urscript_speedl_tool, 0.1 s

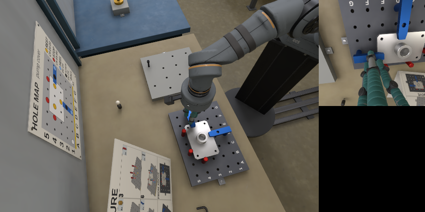R 94 659 304, -1 100 0, 80 1 -60, 24. Base. Camera 1606, -4 88 47, 100 4 0

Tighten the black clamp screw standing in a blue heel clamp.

speedl(in_tool([0.002, -0.001, 0.006, 0.00, 0.00, -2.22]), a=5)
rq_move(207)
set_base([0.000, 0.000, 0.00])
